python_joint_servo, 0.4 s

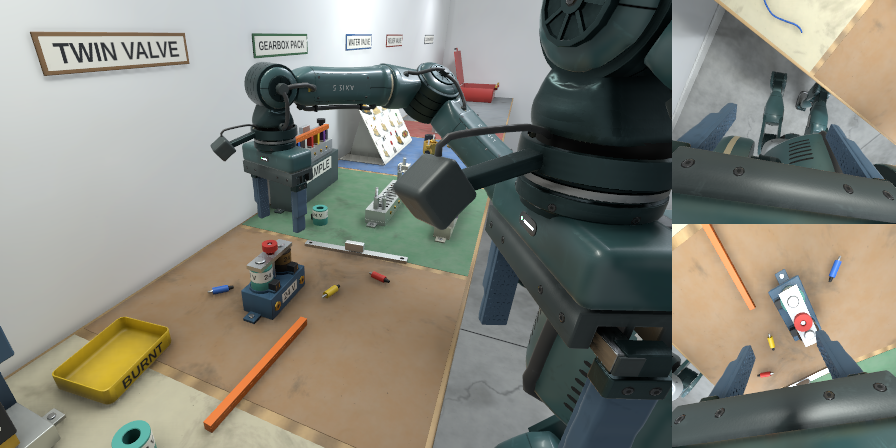R joints 139 38 -126 83 -54 94 -19, 485 -256 179, 0 -1 -100, 79 -61 0, 75. L joints 152 40 -98 113 -34 101 -105, 256 133 258, 0 0 -100, 0 -100 0, 110. Torso joints 249. Base. Camera 377 313 453, 2 -89 -45, -100 -3 0
right.servo_j([2.422, 0.660, -2.207, 1.441, -0.940, 1.633, -0.330])
right.gripper.move(0.075)
left.servo_j([2.648, 0.698, -1.713, 1.976, -0.595, 1.757, -1.825])
left.gripper.move(0.110)
torso.move(0.249)
base.move(0.000, 0.000, 0.000)

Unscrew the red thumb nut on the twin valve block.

right.servo_j([2.381, 0.671, -2.199, 1.385, -0.971, 1.641, -0.078])
left.servo_j([2.648, 0.698, -1.713, 1.975, -0.594, 1.758, -1.826])
